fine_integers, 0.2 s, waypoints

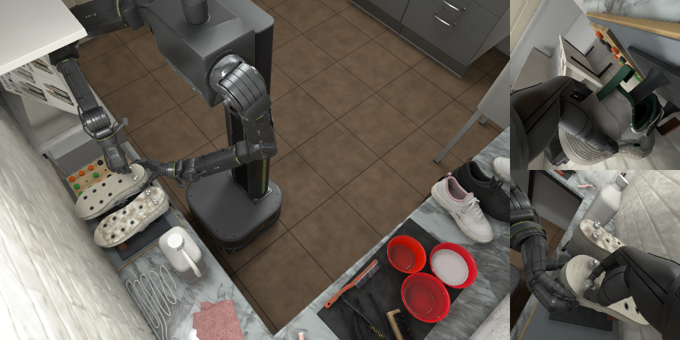R 396 -42 185, -6 0 -100, 29 96 -2, 7, tips 11 25 105, 16 50 105, 5 38 59, -9 35 52, -18 34 47. L 390 -30 125, 100 -4 7, 4 100 0, 66, tips 13 7 104, 18 -69 106, 4 -73 106, -10 -75 103, -22 -71 92. Base. Camera 463 710 1271, -32 -37 -87, -76 65 0
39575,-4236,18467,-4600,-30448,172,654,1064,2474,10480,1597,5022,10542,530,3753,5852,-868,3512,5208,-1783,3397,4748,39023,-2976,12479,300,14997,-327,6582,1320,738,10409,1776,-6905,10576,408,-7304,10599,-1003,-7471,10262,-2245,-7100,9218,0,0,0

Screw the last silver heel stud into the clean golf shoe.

39510,-4236,18494,-4773,-30497,260,0,1650,3102,10220,1403,4509,10290,530,3746,5764,-877,3512,5165,-1780,3401,4707,39040,-2958,12546,337,15046,-303,5065,1101,-2597,10623,1757,-4994,10166,454,-5838,10282,-949,-7047,10269,-2260,-6870,9200,-1,-8,-3
